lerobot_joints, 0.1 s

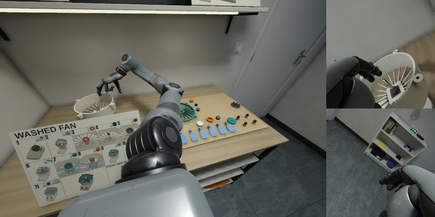R joints -66 102 83 144 84 -67 57, 435 -267 267, -1 0 -100, 100 1 -1, 96, tips 17 -13 122, 29 106 123, 6 107 125, -18 107 121. L joints 50 65 120 62 -125 -88 82, -107 732 199, -24 -8 -97, 90 36 -25, 96, tips 17 13 122, 29 -106 123, 6 -106 124, -13 -41 69. Torso joints 587. Base. Head 76 40. Camera 71 83 552, 19 75 -64, 97 -24 0
{"right_j1.pos": -65.8, "right_j2.pos": 101.5, "right_j3.pos": 83.4, "right_j4.pos": 143.8, "right_j5.pos": 83.8, "right_j6.pos": -66.7, "right_j7.pos": 57.0, "right_grip.pos": 100, "right_thumb_x.pos": 16.9, "right_thumb_y.pos": -12.7, "right_thumb_z.pos": 121.9, "right_index_x.pos": 29.1, "right_index_y.pos": 106.0, "right_index_z.pos": 123.5, "right_middle_x.pos": 5.6, "right_middle_y.pos": 107.0, "right_middle_z.pos": 124.6, "right_ring_x.pos": -18.0, "right_ring_y.pos": 106.8, "right_ring_z.pos": 121.1, "left_j1.pos": 49.6, "left_j2.pos": 65.5, "left_j3.pos": 119.5, "left_j4.pos": 61.8, "left_j5.pos": -125.0, "left_j6.pos": -87.6, "left_j7.pos": 82.0, "left_grip.pos": 100, "left_thumb_x.pos": 16.6, "left_thumb_y.pos": 13.2, "left_thumb_z.pos": 121.7, "left_index_x.pos": 29.0, "left_index_y.pos": -105.7, "left_index_z.pos": 123.3, "left_middle_x.pos": 5.6, "left_middle_y.pos": -106.4, "left_middle_z.pos": 124.4, "left_ring_x.pos": -13.1, "left_ring_y.pos": -40.5, "left_ring_z.pos": 69.2, "t1.pos": 587.0, "forward.pos": 0.0, "left.pos": 0.0, "turn_left.pos": 0.0, "pan.pos": 76.0, "tilt.pos": 39.6}

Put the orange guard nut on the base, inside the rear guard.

{"right_j1.pos": -65.8, "right_j2.pos": 101.5, "right_j3.pos": 83.4, "right_j4.pos": 143.8, "right_j5.pos": 83.8, "right_j6.pos": -66.8, "right_j7.pos": 57.0, "right_grip.pos": 100, "right_thumb_x.pos": 16.8, "right_thumb_y.pos": -12.7, "right_thumb_z.pos": 121.9, "right_index_x.pos": 29.1, "right_index_y.pos": 105.9, "right_index_z.pos": 123.5, "right_middle_x.pos": 5.6, "right_middle_y.pos": 107.0, "right_middle_z.pos": 124.6, "right_ring_x.pos": -18.0, "right_ring_y.pos": 106.8, "right_ring_z.pos": 121.1, "left_j1.pos": 49.6, "left_j2.pos": 65.5, "left_j3.pos": 119.5, "left_j4.pos": 61.8, "left_j5.pos": -125.0, "left_j6.pos": -87.6, "left_j7.pos": 82.1, "left_grip.pos": 100, "left_thumb_x.pos": 16.7, "left_thumb_y.pos": 12.4, "left_thumb_z.pos": 121.3, "left_index_x.pos": 29.4, "left_index_y.pos": -106.3, "left_index_z.pos": 123.0, "left_middle_x.pos": 5.6, "left_middle_y.pos": -106.1, "left_middle_z.pos": 124.4, "left_ring_x.pos": -13.0, "left_ring_y.pos": -40.6, "left_ring_z.pos": 67.1, "t1.pos": 587.0, "forward.pos": 0.0, "left.pos": 0.0, "turn_left.pos": 0.0, "pan.pos": 76.0, "tilt.pos": 39.6}
